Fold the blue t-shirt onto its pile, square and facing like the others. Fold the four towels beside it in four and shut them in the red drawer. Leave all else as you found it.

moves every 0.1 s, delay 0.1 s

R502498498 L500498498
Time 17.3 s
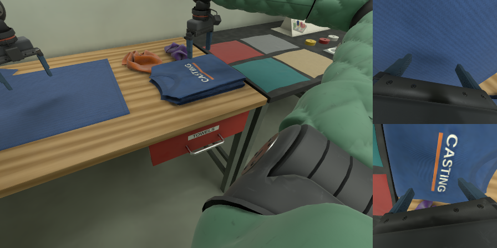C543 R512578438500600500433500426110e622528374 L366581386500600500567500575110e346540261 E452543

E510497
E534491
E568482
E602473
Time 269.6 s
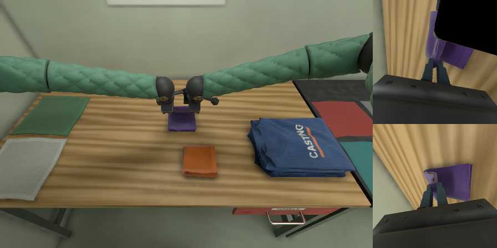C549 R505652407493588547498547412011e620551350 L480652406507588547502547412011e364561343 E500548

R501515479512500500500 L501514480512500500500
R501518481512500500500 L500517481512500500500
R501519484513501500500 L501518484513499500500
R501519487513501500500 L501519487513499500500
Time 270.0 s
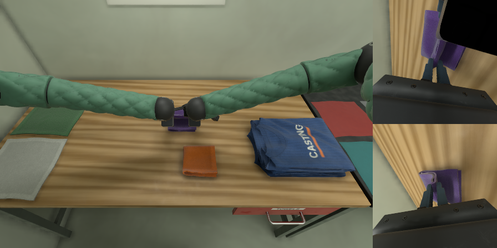C548 R505659399493579561498561421011e621559349 L481659399507579561502561421011e362569340 E500548

R500516490510500500500 L501517490511500500500
R500511493507500500500 L500511493508500500500
R500506496504500500500 L500505496
R500501498502500500500
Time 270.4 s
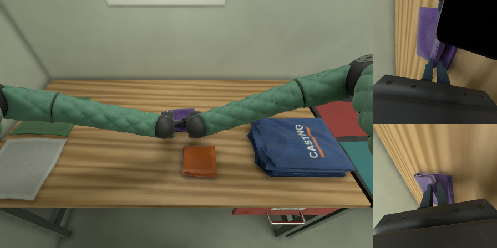C548 R505665395494570571497571430011e621568349 L481665395506569572503572430011e362579338 E500548

hold
hold
R501498500500500500510 L501498500500500500510
R501497500499500500516 L501497499499500500516
L500496499
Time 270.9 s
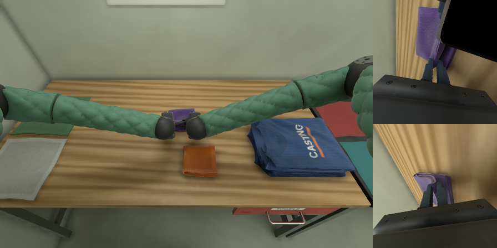C548 R505665395494569572497572431011e621569349 L481665395506569572503572430011e362580338 E500548

R500497499499500500504 L500497499499500500503
L500498499
R500497497499500500500e497497502 L500497497499500500500
R501492489496500500500e500491501 L500491489496500500500e499491502
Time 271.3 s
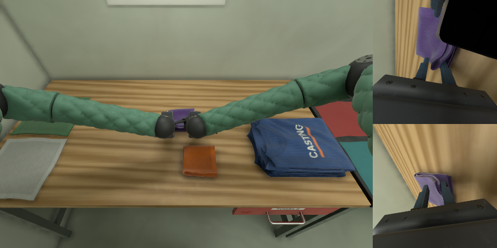C548 R505665396494570571497571430030e621569349 L481665395506570571503571429030e362579338 E500548

R502484481492500500500e504485500 L499484481492500500500e498484502
R502478478488500500500e507479499 L497479481489500500500
R502476479486501501500 L494476486486499500500
R501474485486503502500 L490474495485497499500
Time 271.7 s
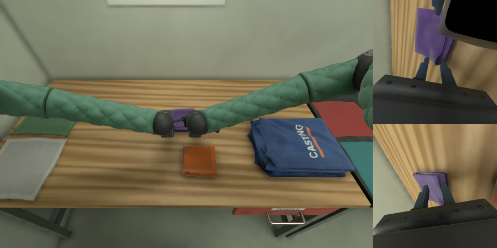C548 R506660389494577564497563423030e623563348 L480660390506577564503564423030e360573338 E500548

R500476489486506502503 L486475502486494497503
R498477491487510503500 L482478507487490496500
R498478492487513504505 L478478510487487496505
R499479493488515504500e499493501 L476479511488485496500
